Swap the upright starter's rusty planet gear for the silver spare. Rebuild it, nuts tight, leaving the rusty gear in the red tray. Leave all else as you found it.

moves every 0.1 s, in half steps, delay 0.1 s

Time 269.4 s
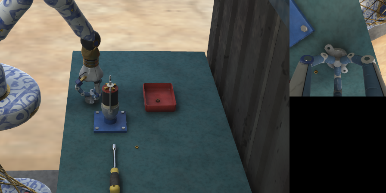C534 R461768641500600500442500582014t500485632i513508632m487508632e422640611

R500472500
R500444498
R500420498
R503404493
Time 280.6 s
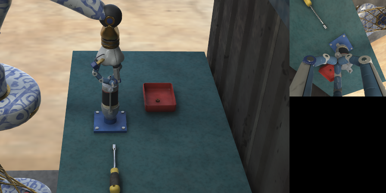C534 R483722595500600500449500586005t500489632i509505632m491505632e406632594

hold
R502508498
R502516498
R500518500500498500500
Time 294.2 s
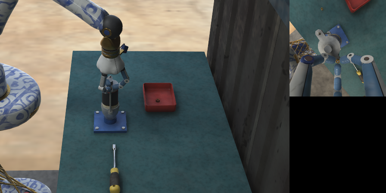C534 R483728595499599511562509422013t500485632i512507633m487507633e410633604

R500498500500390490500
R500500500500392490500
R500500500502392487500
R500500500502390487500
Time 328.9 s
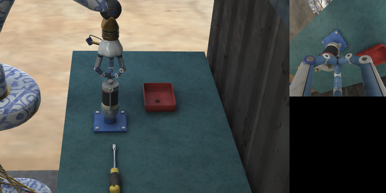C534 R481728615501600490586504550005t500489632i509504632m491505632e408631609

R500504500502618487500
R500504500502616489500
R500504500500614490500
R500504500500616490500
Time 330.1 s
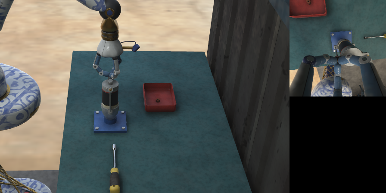C534 R481728615501600490451492413005t500490632i509505632m491505632e407631619

R502504502500610490500
R502504500501568494500
R502504500500524498500
hold
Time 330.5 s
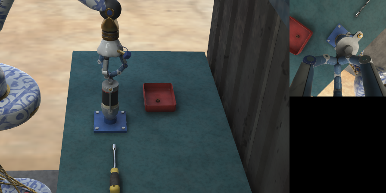C534 R481728615501599490403498475005t500490632i509505632m491505631e407631623

hold
Rt500506497i493495495m506495496
R502502500500490500500t500502499i497498499m502498499
R502500500501450504500t500499500i501500500m499500500
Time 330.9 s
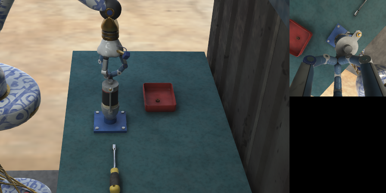C534 R481728615501599490402499479005t500490632i509505632m491505632e407631623

R500500500500408508500t500498500i501501500m499501500
R500500500498390511500t500497500i502501500m498501500
R500500500498384513500i502501500m498501500
R500500500498384513500t500498500i502501500
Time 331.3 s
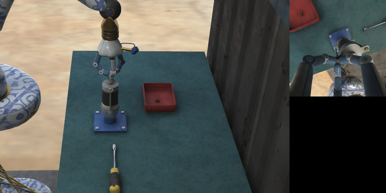C534 R481728615501599490437493423008t500487632i511506632m490506632e407631620

R500500500498384513500m499501500
R500498500500384510500i501501500m499501500
R500498500500384512500
R500500498498384513500t500499501m499500501
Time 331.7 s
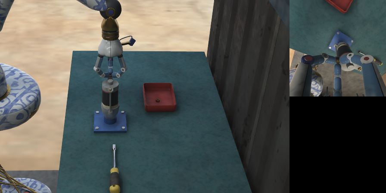C534 R482728615501599490508490401011t500486632i512506632m488507632e407631617

R500500500498386513500m499500501
R500500500500384512500
R500500500500384512500
R500500500500386510500
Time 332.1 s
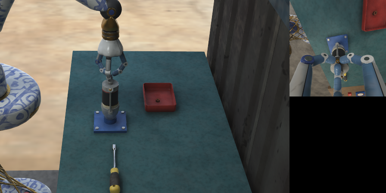C534 R482728615501599490588495453013t500485633i512507632m487507633e407631614

R500500500498386511500
R500500500498384513500
R500500500498384513500
R500500500498384513500
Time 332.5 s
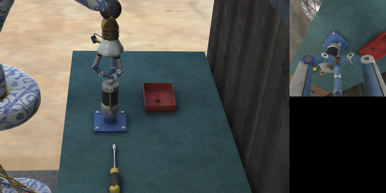C534 R482728615501599490596502527013t500485633i512507632m487507633e408631610

R500500500500384512500
R500500500500386512500
R500498500498384511500
R500498500498384511500
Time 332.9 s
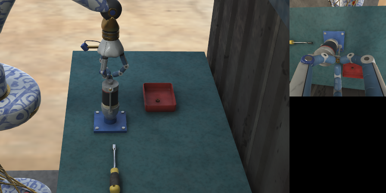C534 R482728615500600490541509591013t500485633i512507632m487507633e408631607

R500500500498384513500
R500500498498384513500
R500500500500386512500
R498502500500384512500
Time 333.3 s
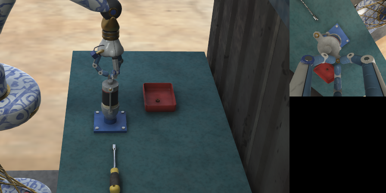C534 R482728615501599490456510589013t500485633i512507632m487507633e409632603

R500504500498384511500
R500502500498384511500
R500500500500394510500
R500500498499432506500
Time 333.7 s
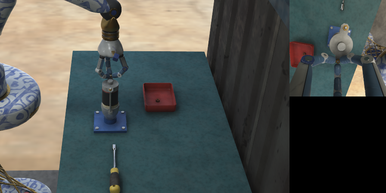C534 R482728615501599490401502514013t500485633i512507632m487507633e409633599

hold
hold
R500500500
Rt500503500i498499500m503499500
Rt500505500i496498500m505498500
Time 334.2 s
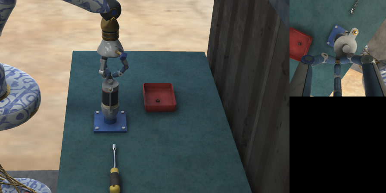C534 R482728615501599490400501494013t500485633i512507632m487507633e410634597

Rt500505500
R500500500500502500500t500505500i496498500m501500500
Rt500501499i498499499m503498498
Rt500503497i495497496m506496495
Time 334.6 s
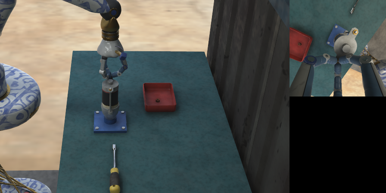C534 R482728615501599490400501495007t500490633i510506633m490506634e410633597

R498502500500510500500t500502497
R498502500501548496500m505497497
R500500500502588491500t500503498m505497497
R500500500502610489500i495498497m506498497
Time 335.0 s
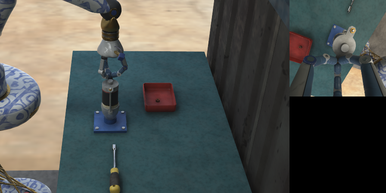C534 R481728615501599490401502510006t500489632i510505632m490505632e409633598

R500500500500614488500t500504498m506498496
R500500500500616488500
R500500500502614487500
R500500502502616487500t500504497i494497496m507497495
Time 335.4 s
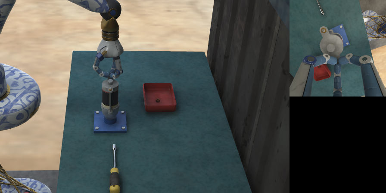C534 R481728615501599490433508574005t500490632i510505632m491505633e409632602

R500500502502616489500t500505497i493496495m508496494
R500500502502614489500
R500500502502616487500
R502500502500616488500t500505497m509496493
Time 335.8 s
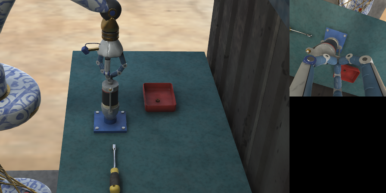C534 R481728615500599490525510596005t500490632i509506632m490505633e408631606

R502500500500616488500i493495495m510496493
R500502500502616487500t500506496i492495494m510496492
R500502500502616487500t500507495i491494493m511495491
R500502500502616489500
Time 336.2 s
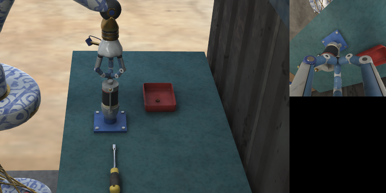C534 R481728615501599489591504542005t500490632i509505632m491505632e408631610

R500502500502616487500
R500502500502616487500
R500502500502616487500
R500502500502616489500
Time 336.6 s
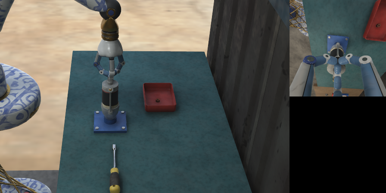C534 R481728615501599490591495458005t500490632i509505632m491505633e407631614

R500502500502616489500
R500502500500616488500
R500502500500616488500
R500502500500614488500
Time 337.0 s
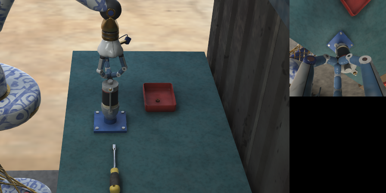C534 R481728615500599490535490407005t500490632i509506632m491505632e407631617

R500502500502616487500
R500502500502616487500
R500502500500616488500
R500502500500614488500
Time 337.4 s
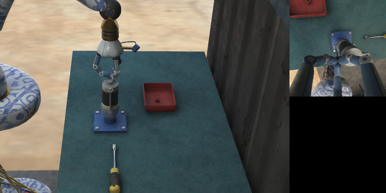C534 R481728615501600490441493420005t500490632i509505632m491505632e407631620

R500502500502606489500
R500502500501566494500
R500502500500524498500
Ri490494492m510495493
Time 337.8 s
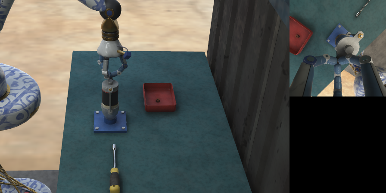C534 R481728615501599490403499478005t500490632i509505632m491505632e407631623

hold
Rt500505497i493495494m508496495
Rt500502499i497498498m503499498
R500502500500490500500t500499500i501500500m499500500
R500500500499452504500t500498500i501501500m499501500
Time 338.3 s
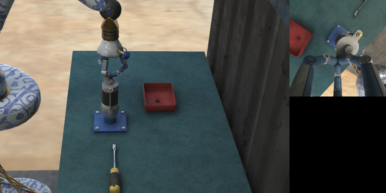C534 R481728615501599490402499479005t500490632i510505632m491505632e407631624

R500498500498410511500t500497500i502501500m498501500
R500498500498390513500t500497500i503501500m497502500
R500498500500388510500i502501500m498501500
R500498500500388510500
